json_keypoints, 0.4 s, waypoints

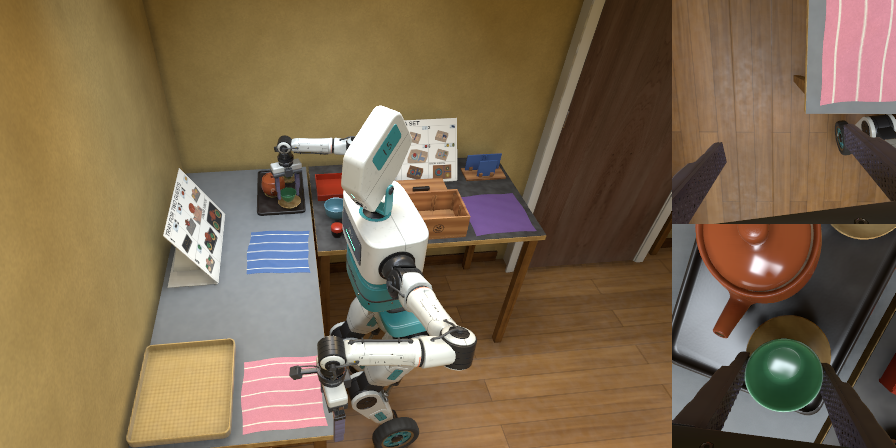R 251 -642 866, 0 1 -100, -99 -11 0, 74. L 341 505 1022, 0 0 -100, 0 -100 0, 128. Base. Camera 502 1143 2227, -20 -73 -65, -97 25 0
{"right": {"points": [250.8, -643.2, 986.1, 298.0, -637.0, 866.3, 204.5, -647.6, 865.8]}, "left": {"points": [341.3, 505.5, 1141.8, 341.3, 431.4, 1021.8, 341.3, 579.4, 1021.8]}, "base": [0.0, 0.0, 0.000]}

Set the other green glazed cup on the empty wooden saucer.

{"right": {"points": [246.5, -645.1, 969.5, 300.9, -639.2, 849.9, 193.5, -651.3, 849.2]}, "left": {"points": [341.5, 505.5, 1141.7, 341.5, 431.5, 1021.7, 341.5, 579.5, 1021.7]}, "base": [-0.1, 0.1, 0.000]}
